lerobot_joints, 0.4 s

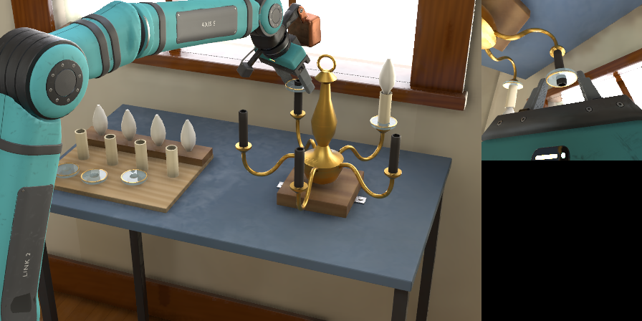R joints 19 15 86 -7 46 13, 874 -304 190, 48 -26 -84, 48 88 0, 57. Base. Camera -699 -711 912, 82 28 -49, 32 -95 -1
{"j1.pos": 19.2, "j2.pos": 14.9, "j3.pos": 86.2, "j4.pos": -7.0, "j5.pos": 45.9, "j6.pos": 12.9, "grip.pos": 52, "forward.pos": 0.0, "left.pos": 0.0, "turn_left.pos": 0.0}

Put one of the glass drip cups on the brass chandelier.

{"j1.pos": 19.1, "j2.pos": 15.7, "j3.pos": 90.6, "j4.pos": -7.7, "j5.pos": 40.9, "j6.pos": 13.9, "grip.pos": 46, "forward.pos": 0.0, "left.pos": 0.0, "turn_left.pos": 0.0}
